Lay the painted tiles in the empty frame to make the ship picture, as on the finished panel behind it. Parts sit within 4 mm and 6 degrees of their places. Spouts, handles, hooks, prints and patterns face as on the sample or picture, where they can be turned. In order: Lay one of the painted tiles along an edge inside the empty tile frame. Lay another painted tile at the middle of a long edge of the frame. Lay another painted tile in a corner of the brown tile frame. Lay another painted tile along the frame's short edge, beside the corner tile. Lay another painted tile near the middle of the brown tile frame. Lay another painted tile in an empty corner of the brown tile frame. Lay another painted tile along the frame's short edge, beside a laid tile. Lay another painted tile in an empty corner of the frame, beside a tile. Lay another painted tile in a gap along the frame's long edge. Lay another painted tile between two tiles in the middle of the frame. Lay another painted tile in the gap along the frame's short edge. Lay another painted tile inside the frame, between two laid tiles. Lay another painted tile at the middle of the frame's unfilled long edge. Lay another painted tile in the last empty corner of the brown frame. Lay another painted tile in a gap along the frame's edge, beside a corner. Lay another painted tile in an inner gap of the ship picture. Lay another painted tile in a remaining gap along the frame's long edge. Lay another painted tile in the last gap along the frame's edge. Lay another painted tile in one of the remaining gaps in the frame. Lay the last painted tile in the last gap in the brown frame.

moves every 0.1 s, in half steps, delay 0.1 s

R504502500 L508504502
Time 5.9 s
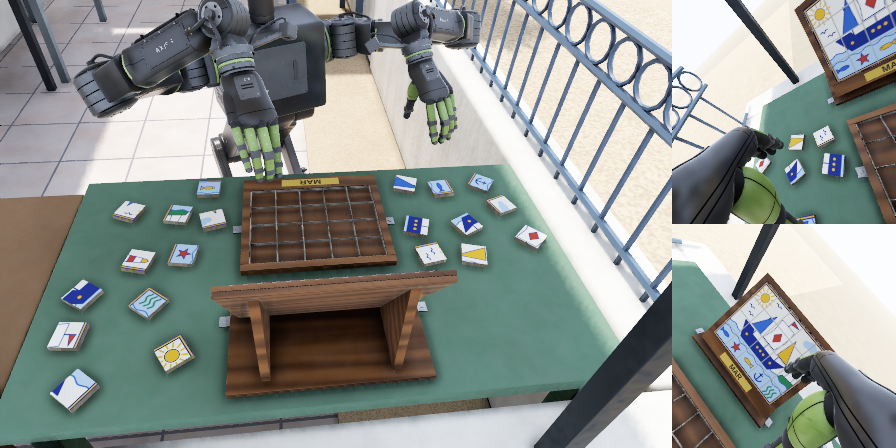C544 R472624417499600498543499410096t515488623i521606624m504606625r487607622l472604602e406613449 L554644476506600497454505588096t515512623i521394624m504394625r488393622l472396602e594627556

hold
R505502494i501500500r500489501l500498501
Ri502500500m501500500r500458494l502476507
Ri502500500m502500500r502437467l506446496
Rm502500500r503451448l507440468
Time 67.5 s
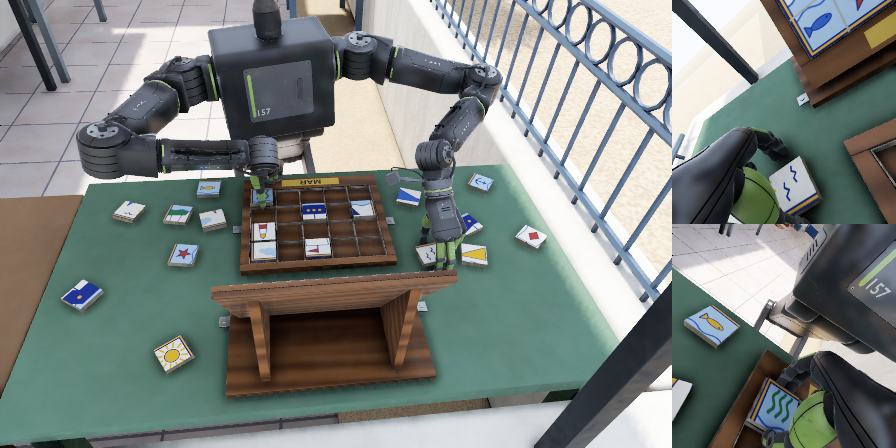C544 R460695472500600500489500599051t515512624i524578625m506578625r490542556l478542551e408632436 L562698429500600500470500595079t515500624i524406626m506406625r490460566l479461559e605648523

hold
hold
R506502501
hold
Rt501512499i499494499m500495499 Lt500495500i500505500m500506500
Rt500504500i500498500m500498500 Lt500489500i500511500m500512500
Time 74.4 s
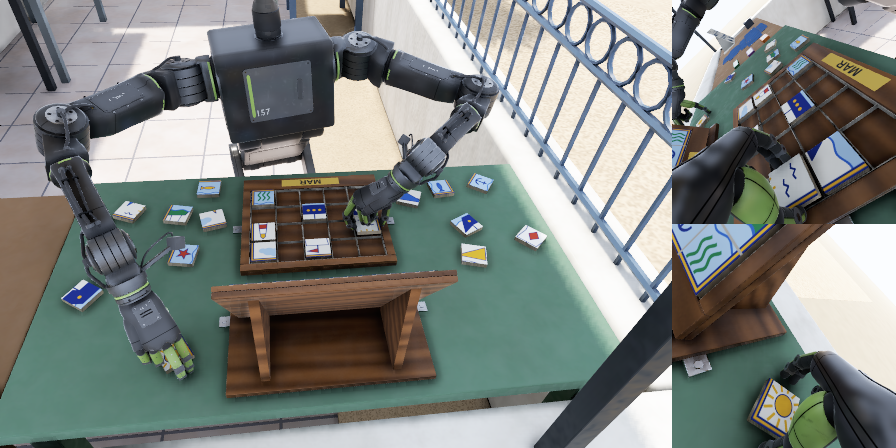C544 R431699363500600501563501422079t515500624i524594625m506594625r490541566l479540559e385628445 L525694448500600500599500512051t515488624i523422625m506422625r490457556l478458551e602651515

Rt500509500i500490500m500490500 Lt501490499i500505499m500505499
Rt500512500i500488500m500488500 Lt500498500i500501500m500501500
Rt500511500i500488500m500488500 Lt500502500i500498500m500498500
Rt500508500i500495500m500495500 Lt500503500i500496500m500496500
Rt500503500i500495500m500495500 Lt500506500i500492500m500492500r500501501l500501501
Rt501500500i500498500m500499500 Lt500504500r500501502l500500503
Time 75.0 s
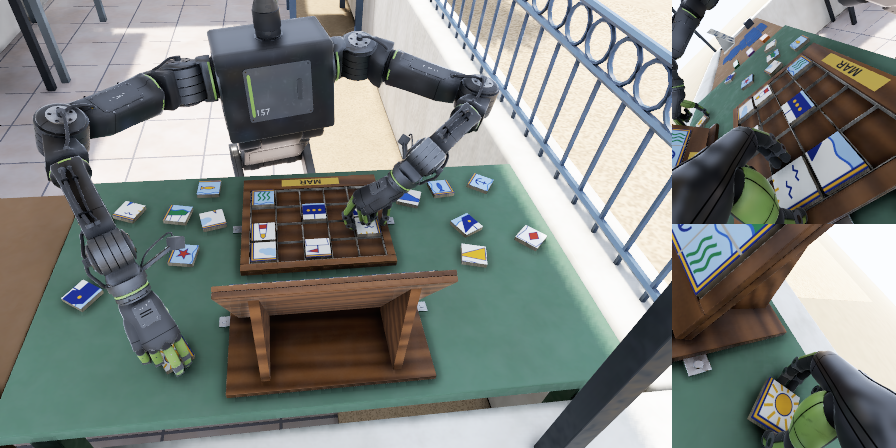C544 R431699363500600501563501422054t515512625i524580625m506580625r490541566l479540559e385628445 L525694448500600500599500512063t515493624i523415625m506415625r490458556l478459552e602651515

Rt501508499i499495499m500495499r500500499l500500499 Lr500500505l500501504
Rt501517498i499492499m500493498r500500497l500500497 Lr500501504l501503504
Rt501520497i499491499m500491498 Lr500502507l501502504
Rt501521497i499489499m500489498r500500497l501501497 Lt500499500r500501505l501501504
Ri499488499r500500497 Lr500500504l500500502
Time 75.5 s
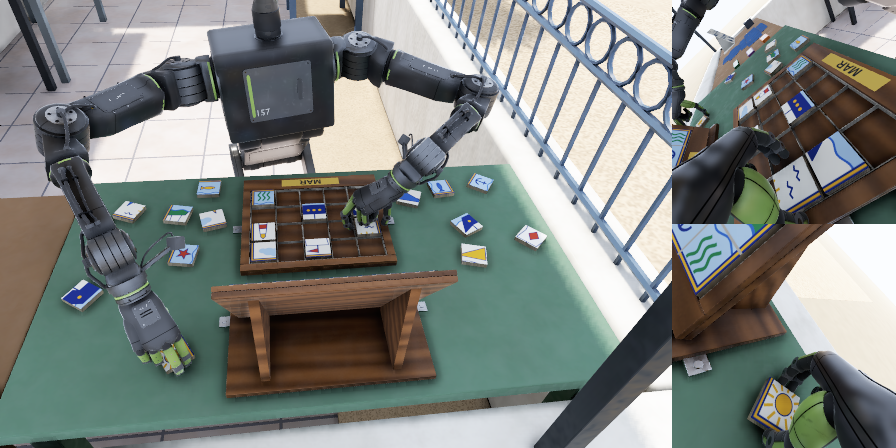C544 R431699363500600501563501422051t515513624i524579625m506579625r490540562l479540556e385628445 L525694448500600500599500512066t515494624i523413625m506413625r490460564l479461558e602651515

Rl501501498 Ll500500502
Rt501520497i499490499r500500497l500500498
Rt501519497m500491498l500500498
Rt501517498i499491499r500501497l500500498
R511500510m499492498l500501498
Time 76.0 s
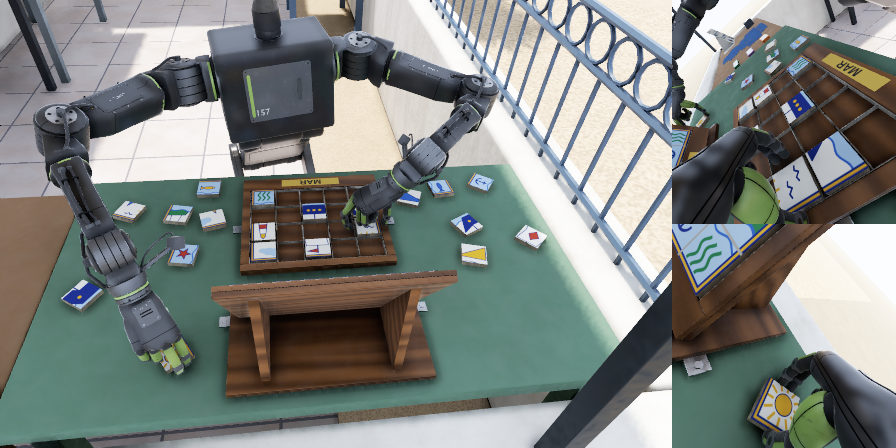C544 R431699363500600501563501422051t515513624i524579625m507579625r490541558l478541552e385628445 L525694448500600500599500512066t515493624i523413625m506413625r490459566l479461560e602651515

Rt501516498i499492499r500501498
Rr500501499l500501499
Ri500492499
hold
Rr500501499 Lt500504500i500496500m500496500
R511488510 L505500498t500507500i500493500m500493500
R512474512 L507492499500498500500
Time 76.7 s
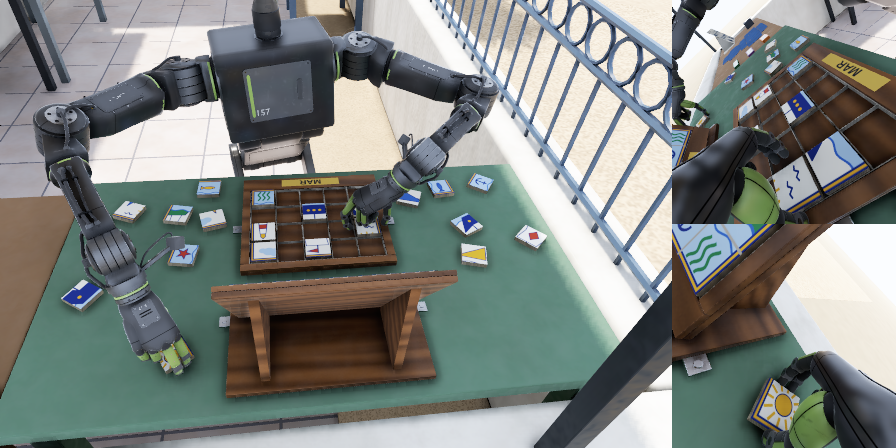C544 R430698363500600501563501422051t515513624i524579625m506579625r490543556l478542551e385628445 L525694448500600500599500512073t515497624i523409625m506409625r490459566l479461560e602651515

R515462528504516495500 L516484499500490500500
R516460550504524495500 L531482500501478503500
R520464577506534496500 L550486498501462503500
R526476602506542496500 L570492494502448501500
R532490613505546498500e423528558 L580500492500442500500
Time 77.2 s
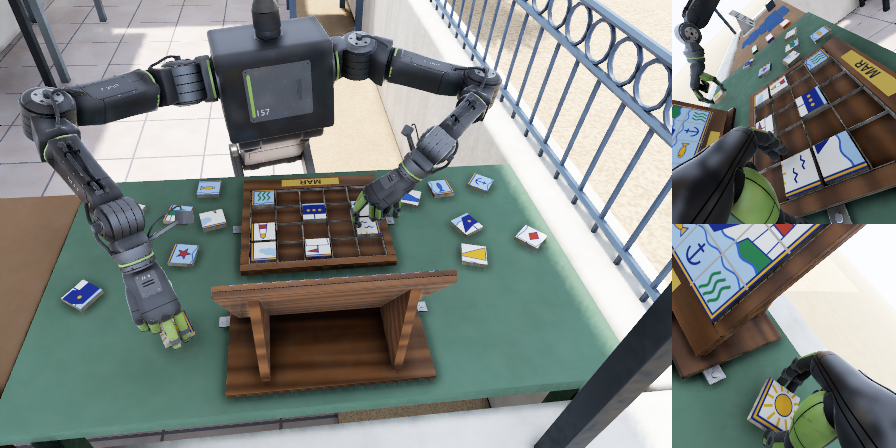C544 R432689377499600499549499413051t515513624i524579625m506579625r490543556l478542551e377620452 L534689448500600500592500539079t515500624i523406625m506406625r490459566l479461560e606648524

R532498611504548500500e431542551 L581504493500442500500
R539502608505552498500 L580506495501442498500
R548504603505554498500t500515498m500493499 L580506492499442497500
R559506598504556500500 L580508495499442497500
R574506590505558503500 L580508497501442498500e499482475
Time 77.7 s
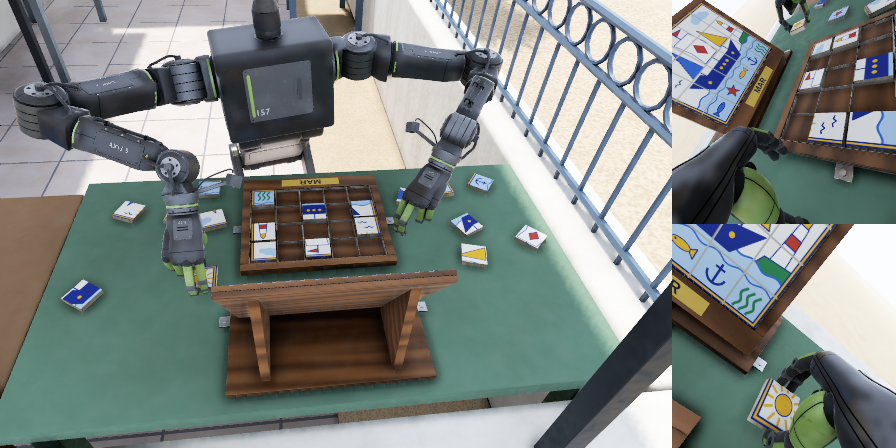C544 R441688404501600498504498400051t514513624i524579625m506579625r490543556l478542551e379620451 L555688446500600500554500584079t515500624i523406625m506406625r490459566l479461560e609645540

R588504579505558504500 L578508496503440499500e496484462
R593504565503558504500 L576508495502438501500e496492458
R596506549504560502500e563494475 L576508495502438501500e498494454
R601506536504562502500e566498483 L576506495503438499500
R603502521502560501500i499493499e561506490 L576504495503436499500
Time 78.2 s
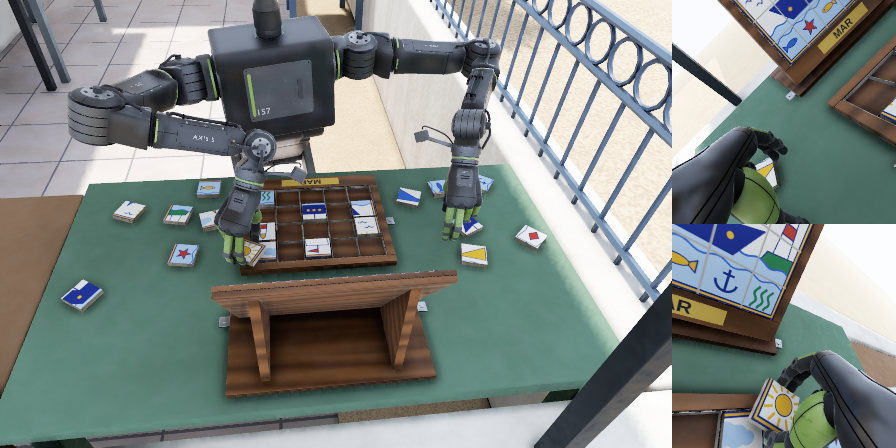C544 R464688420500600499450499413051t514513624i524579625m506579625r490543556l478542551e418615438 L576688445500600500496500600079t515500624i523406625m506406625r490459566l479461560e609642546

R604502511500556500500e546512493 L576506495502436501500
R606502498500554500500e546500502 L574506494502436501500
R610502485500552500500e546500507 L574508494502436501500
R614498471498548499500e543510508 L575508492502436501500
R611498463498544499500t501516498i499492499m500492498e534530503 L572508493502438501500
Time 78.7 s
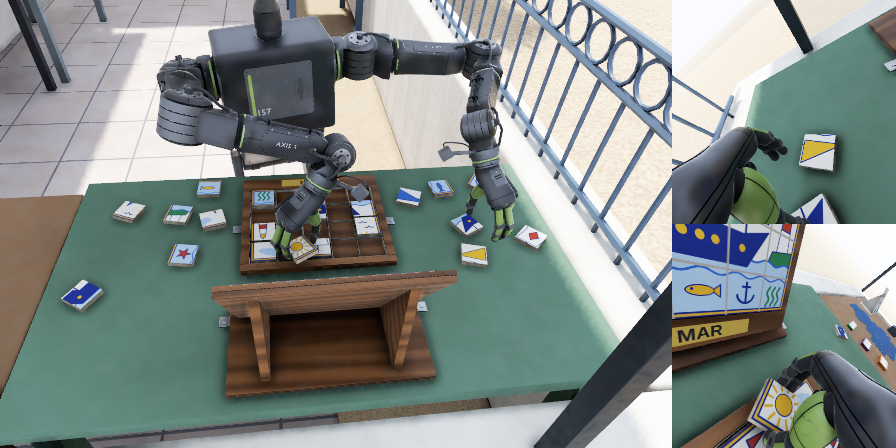C544 R493688421500600500415500447051t514513624i524579625m506579625r490543556l478542551e454619442 L596688444500600500440500580079t515500624i523406625m506406625r490459566l479461560e609643544

R602498456498538499500e522542500 L563506493502444501500
R586494455496532498500e513546495 L552504494502456501500
R563494462496524498500e487526489 L536506495502470501500
R540496468495518497500e461506474 L520506496501482503500
R523498471e440494459
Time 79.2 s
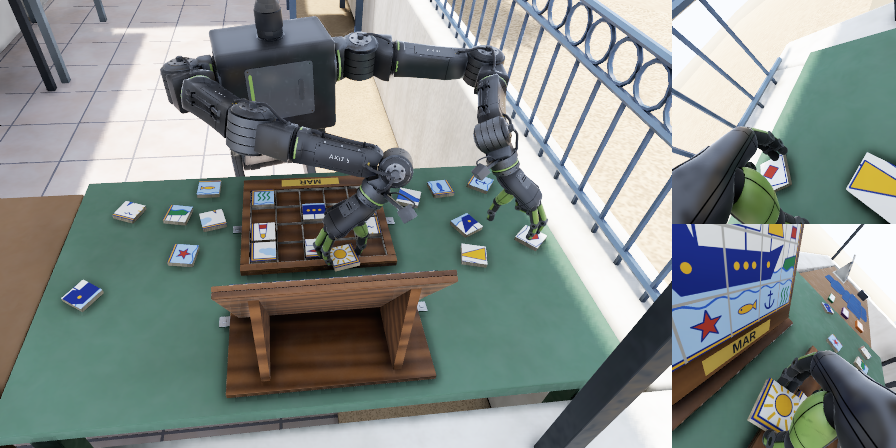C544 R511687416500600500405500469051t514513624i524579625m506579625r490543556l478542551e476632452 L608688444500600500415500552079t515500624i523406625m506406625r490459566l479461560e609643538

R512500475496508498500
R509500478 L501508498502500501500
hold
R508500479
B498505497
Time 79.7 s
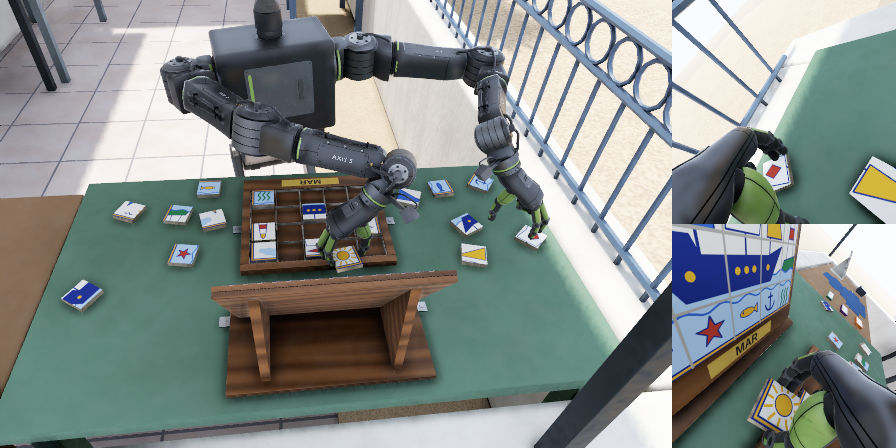C544 R511687415501600499405500470051t514513624i524579625m506579625r490543556l478542551e476633452 L609688444500600500414500551079t515500624i523406625m506406625r490459566l479461560e609643537

R507500481500506500500 B495517490
R510500485 B490531482
B487542476
B484550472
R520500487 B483555469
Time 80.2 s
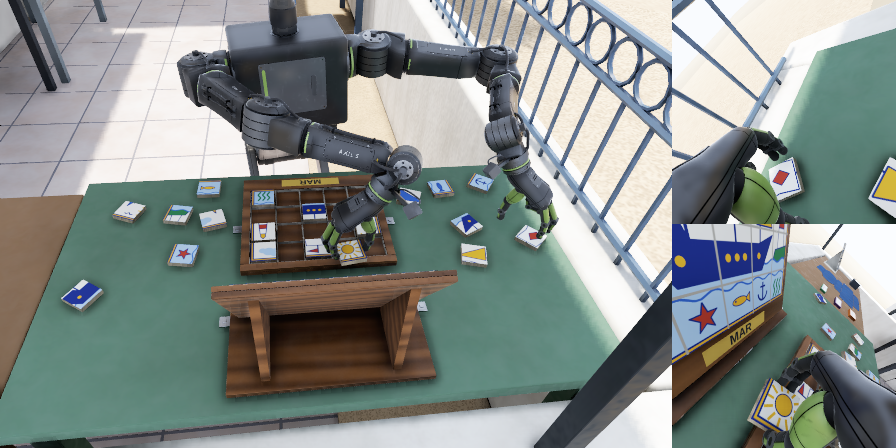C544 R516687423500600499403500477051t514513624i524579625m506579625r490543556l478542551e485633462 L617688445500600500418500557079t515500624i523406625m506406625r490459566l479461560e623643539

B483555468
R511502478 B485551470
B487543475
R501502476 B490532481
B494518489
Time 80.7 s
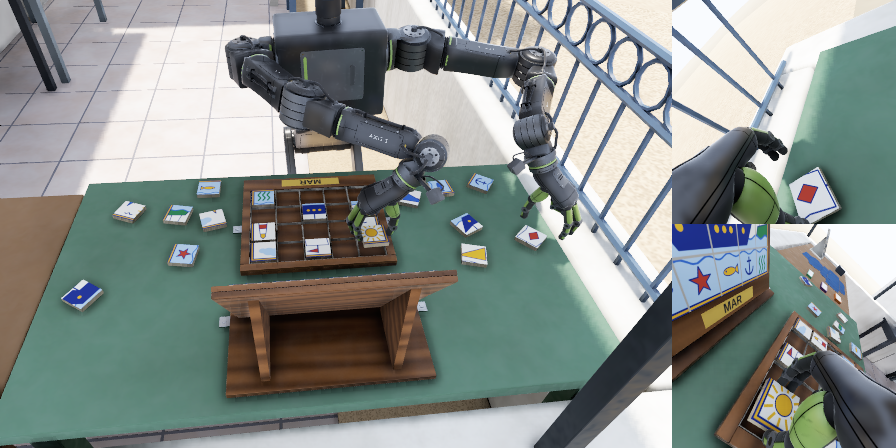C544 R529687434500600499401500486051t514513624i524579625m506579625r490543556l478542551e499633476 L629688445500600500424500565079t515500624i523406625m506406625r490459566l479461560e644643537

R493502474t502517498i500492499
R494502477
R498502481
hold
hold
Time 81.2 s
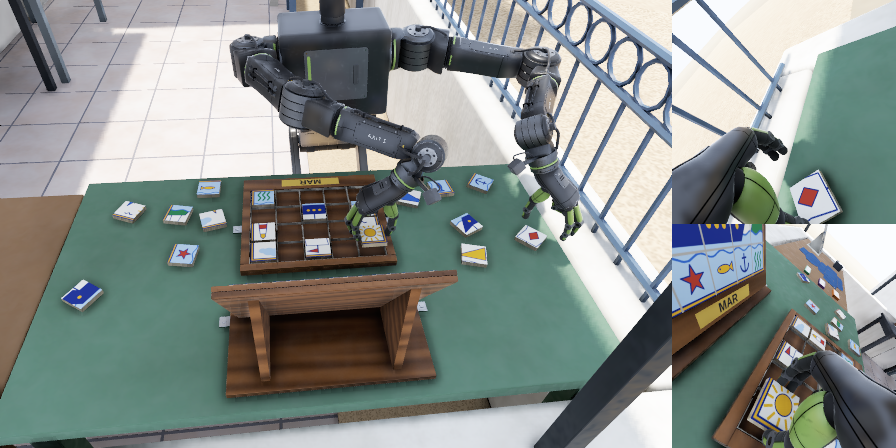C544 R526687433501600499401501488051t515513624i524579625m506579625r490543556l478542551e499633476 L628687444501600500425500566079t515500624i523406625m506406625r490459566l479461560e645643537

hold
hold
R505502480500504500500t501516498
hold
hold
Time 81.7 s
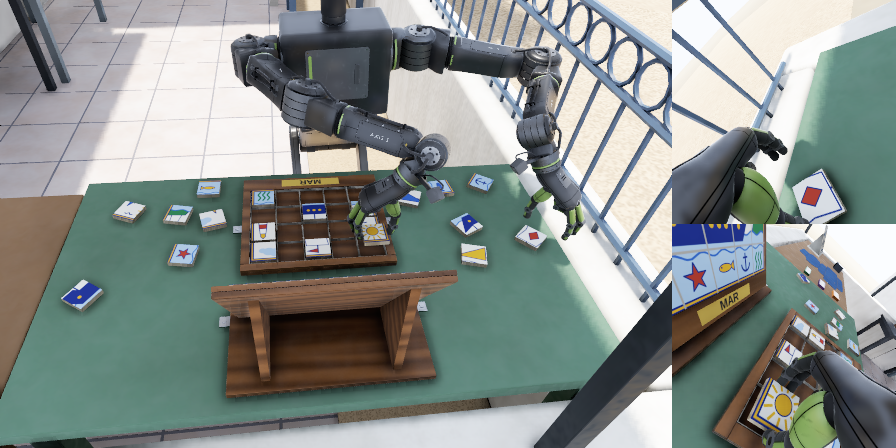C544 R527687434500600499401500487051t515513624i524579625m506579625r490543556l478542551e499633476 L629688445500600500425500566079t515500624i523406625m506406625r490459566l479461560e645643537

R502510481 L497512505498500499500
R498520481500506500500 L488526507
R498530481 L485542504499502502500
R500534482499506502500 L487548498501502503500
R502530481e415510461 L492544498
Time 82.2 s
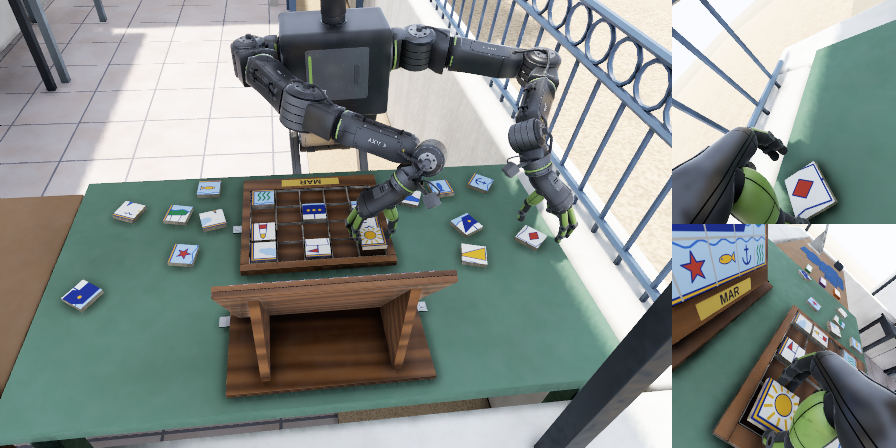C544 R526692434500600500401500488051t515513624i524579625m506579625r490543556l478542551e498636476 L626694446501600499425502566079t515500624i523406625m506406625r490459566l479461560e646645538

R502522481e416508459 L497534496
R502510481500506500500
R502504481
L501508498
L501508498
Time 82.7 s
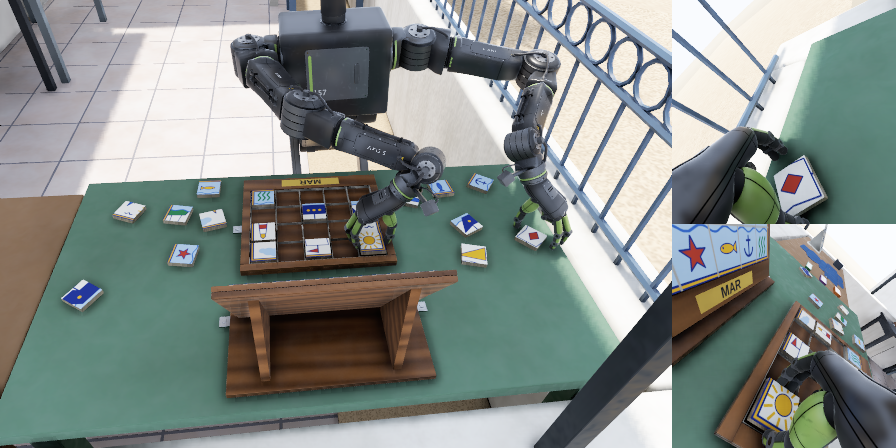C544 R526694434500600500401500488051t515513624i524579625m506579625r490543556l478542551e498638476 L626697446501600499425502566079t515500624i523406625m506406625r490459566l479461560e645646537

hold
hold
R503504479 L499508497
R504504478 L497510496
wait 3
R502504481t501508499i500496499m500496499 Lt500488500i500512500m500512500
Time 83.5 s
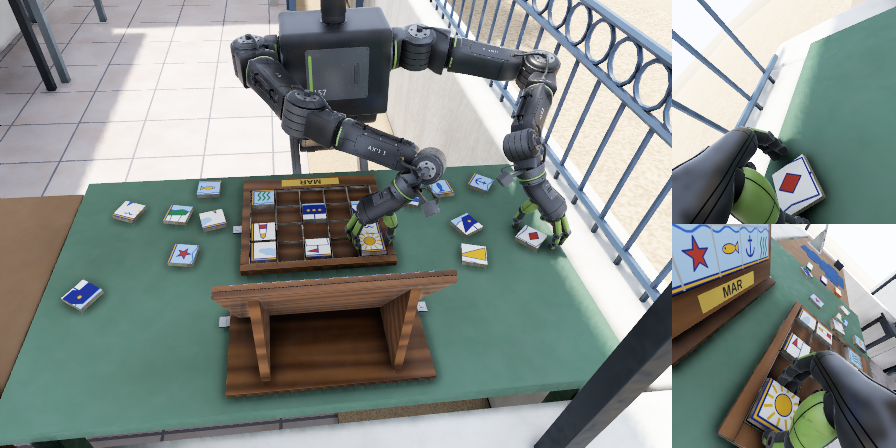C544 R526695434500600500401500488051t515513624i524579625m506579625r490543556l478542551e499639476 L625698446501600499425502566079t515500624i523406625m506406625r490459566l479461560e645646537

Rt500499500i500499500m500499500
Rt500498500i500502500m500502500 Lt500489500i500511500m500512500
Rt500497500i500505500m500505500 Lt500502500m500505500
Rt500494500i500508500m500508500r500499502l500499501 Lt500501500i501500500m500501500
Rt500496500r500497503l500500503 Lt500494500i500502500m500502500l500500499
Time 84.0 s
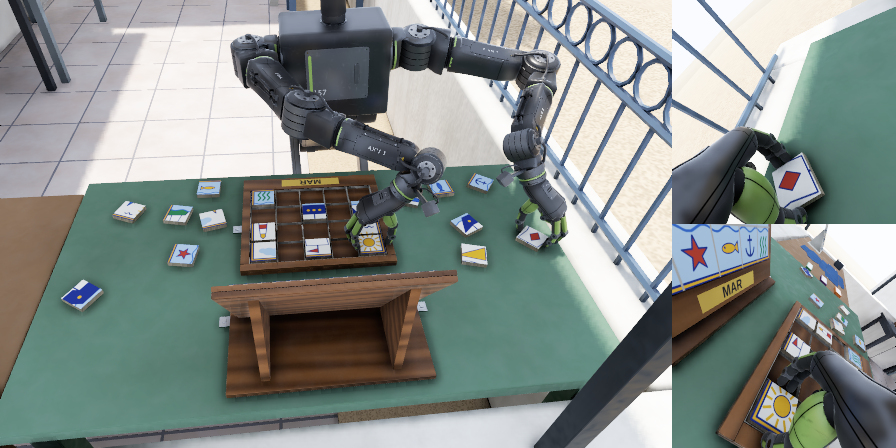C544 R526695434500600500401500488061t515508624i524584625m506584625r490542556l478542551e499639476 L625698446501600499425502566057t515491625i524419626m506420625r490459566l479461560e645646537

Rr500498506l500499503 Lt501484498i500506499m500506498r500500497l501500497
R502504481r500499504l501498506 Lt501479497i499510499m500510498
Rr500500503 Lr500500497l501499497
Rt500501500i499500500r500500502l500500503 Lt501480497i499512499m500512498r500500497l501500498
Rr500500502l500500502 Ll500500498
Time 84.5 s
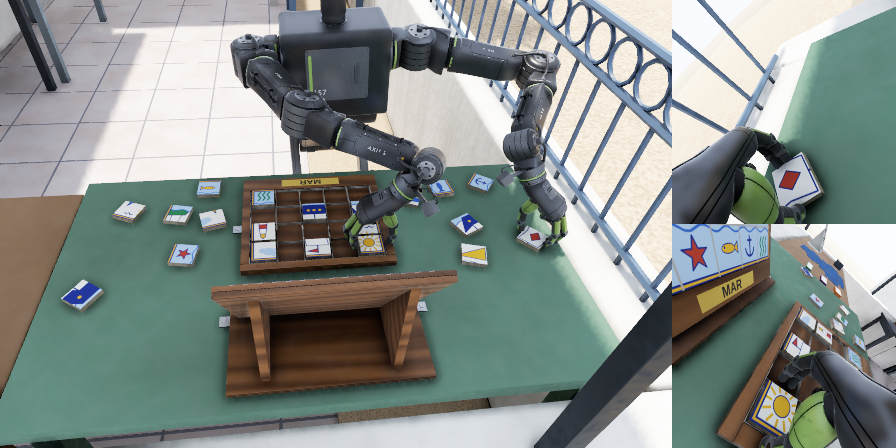C544 R526695434500600500401500488066t515506624i524587625m506587625r490540563l478539558e499639476 L625697446501600499425502566051t515486624i524421625m506421625r491459562l479460556e645646537

Rr500500502 Lr499500497l500500498
Rr500500502 L501510498t501482498i499510499m500510498l500500498
Rr500500502 Lt501484498i499508499m500509498r500499497l500499498
Lt500486498i499507499m499507498l500499498
R502498481t500493500i500507500m500507500 L501502498t500488499i500506499r500499498
R502490481 L499492497m500506499l500499499
